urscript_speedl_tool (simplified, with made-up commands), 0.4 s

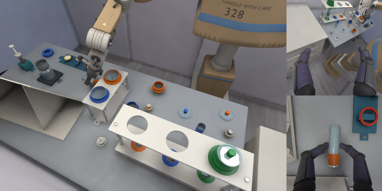R -280 658 590, -39 90 18, 43 0 90, 25, tips 0 -21 146, 0 20 146. L 710 330 412, -76 61 -20, -50 -36 79, 126, tips 0 75 146, 0 -74 147. Base. Camera 688, -1 80 59, 100 2 0

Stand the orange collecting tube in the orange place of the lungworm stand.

right: speedl(in_tool([0.043, -0.014, -0.178, 0.28, 0.03, 0.49]), a=5)
right: rq_move(234)
right: set_thumb([0.000, 0.000, 0.000])
right: set_index([0.000, 0.000, 0.000])
left: speedl(in_tool([0.000, 0.000, 0.000, 0.00, 0.00, 0.00]), a=5)
left: rq_move(0)
left: set_thumb([0.000, 0.000, 0.000])
left: set_index([0.000, 0.000, 0.000])
set_base([0.000, 0.000, 0.000])
